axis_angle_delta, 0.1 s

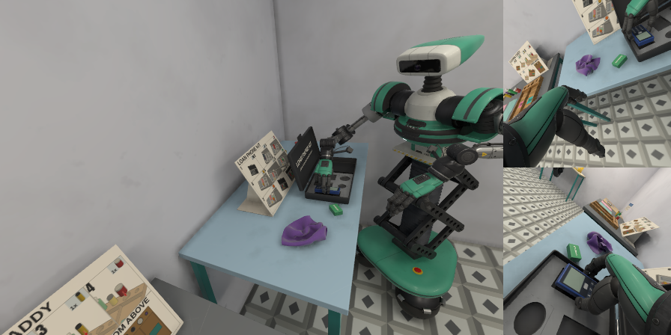R 532 -47 49, 9 12 -99, 66 73 15, 42, tips 15 15 124, 23 73 125, 6 73 126, -10 43 56, -22 42 51. L 449 296 134, 0 1 -100, -91 41 0, 96, tips 15 12 123, 21 -106 124, 4 -106 125, -13 -107 122, -28 -104 102. Base. Camera 1069 761 669, -21 -87 -44, -94 29 -15

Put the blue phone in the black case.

right position: 0.0 0.0 -0.1; rotation: -0.86 0.51 0.00 1.0; gripper: 2.8; thumb: 0.1 2.1 -0.4; index: 0.0 -0.9 -0.2; middle: -0.1 -1.0 -0.4; ring: 0.0 0.0 0.0; little: 0.0 0.0 0.0
left position: 0.0 0.0 0.0
base: 0.0 0.0 0.0
